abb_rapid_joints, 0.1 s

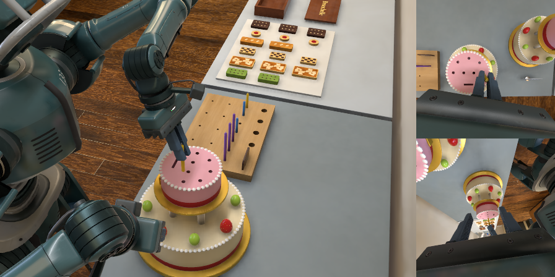R joints 90 73 -66 112 -52 86 -45, 379 -229 1193, 0 62 -79, -100 0 0, 60. L joints 119 21 -93 113 -83 81 -104, 394 -2 1170, 35 -10 -93, -29 -96 0, 7. Torso joints 454. Base. Camera 586 -682 1822, -15 74 -66, 98 20 0
T_ROB_R: MoveAbsJ [90.3,73.1,-65.6,111.7,-52.4,86.4,-44.6], vmax, fine, tool0;
T_ROB_R: g_MoveTo 59.9;
T_ROB_L: MoveAbsJ [118.9,20.9,-92.6,113.4,-82.7,81.2,-103.5], vmax, fine, tool0;
T_ROB_L: g_MoveTo 7.3;
Set_torso [454.1];
Set_base [0.0,0.0,0.0];

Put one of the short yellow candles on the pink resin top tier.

T_ROB_R: MoveAbsJ [90.2,73.2,-65.6,111.8,-52.3,86.3,-44.6], vmax, fine, tool0;
T_ROB_L: MoveAbsJ [118.2,20.3,-94.7,114.5,-84.4,79.0,-102.6], vmax, fine, tool0;
T_ROB_L: g_MoveTo 6.0;
Set_base [0.0,-0.1,0.0];
